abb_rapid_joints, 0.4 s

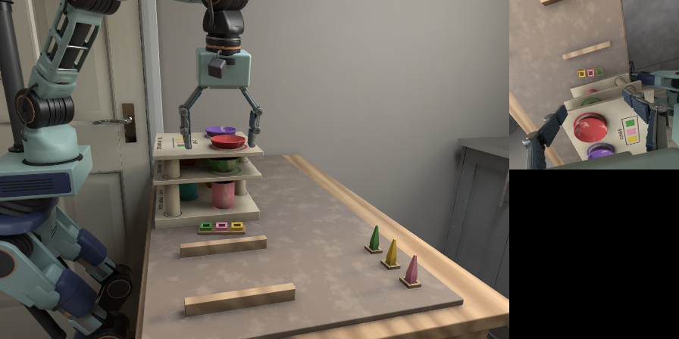R joints 43 36 -5 65 10 87 44, 443 -369 210, 0 18 -98, -100 4 1, 120. Torso joints 328. Base. Camera 317 -1043 366, 27 91 -30, 96 -28 2
MoveAbsJ [42.8,35.8,-4.7,64.6,9.8,87.3,44.5], vmax, fine, tool0;
g_MoveTo 119.5;
Set_torso [327.6];
Set_base [0.0,0.0,0.0];

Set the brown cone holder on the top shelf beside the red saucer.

MoveAbsJ [46.7,43.9,-5.5,66.8,15.1,79.4,46.5], vmax, fine, tool0;
Set_base [0.0,-0.1,0.0];
